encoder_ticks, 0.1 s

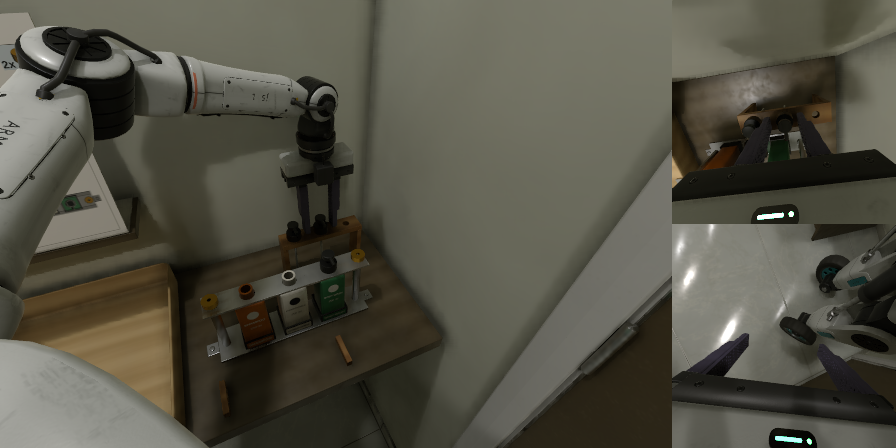R joints -48 5 27 59 -111 47 -16, -136 -317 484, 2 35 -94, 89 42 18, 128. L joints 106 41 -125 67 -69 73 74, 567 352 933, 0 0 -100, 82 -58 0, 48. Torso joints 392. Base. Head 32 40. Camera 142 45 1370, 65 41 -64, 53 -85 0
1502,2109,2360,2717,782,2588,1862,128,3251,2515,631,2813,1265,2880,2893,48,392,0,0,2048,2413,2504

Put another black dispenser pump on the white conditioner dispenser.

1503,2109,2360,2716,783,2588,1862,128,3244,2515,630,2814,1262,2872,2894,48,392,0,0,2048,2413,2504
